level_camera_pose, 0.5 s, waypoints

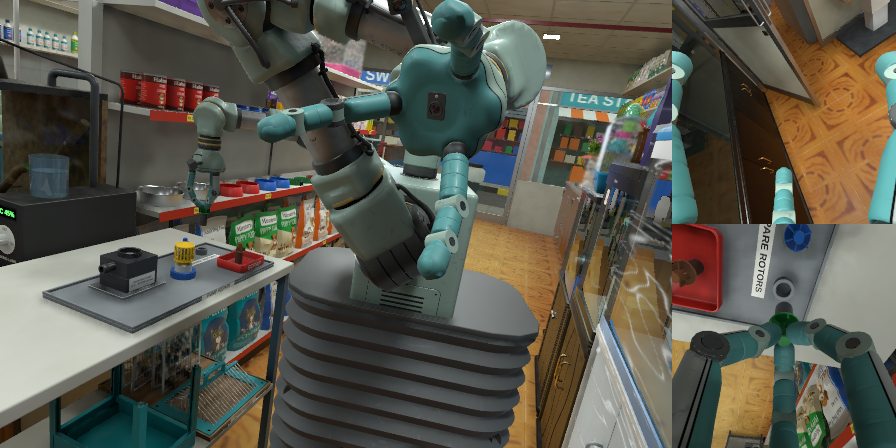R -321 280 1203, 0 100 0, -76 0 64, 6, tips 0 -11 145, 10 5 145, -9 5 145. L 29 14 279, -51 34 -79, -84 0 54, 142, tips 0 82 147, 71 -41 147, -71 -41 147. Base. Camera 433, 3 23 97, 99 -14 0
R420570551500600500424500564006t500500500i500500500m500500500 L507503320449534421416500554142t500500500i500500500m500500500 B500500500

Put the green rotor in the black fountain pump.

R416567538500600500424500564013t500520488i476486482m524485481
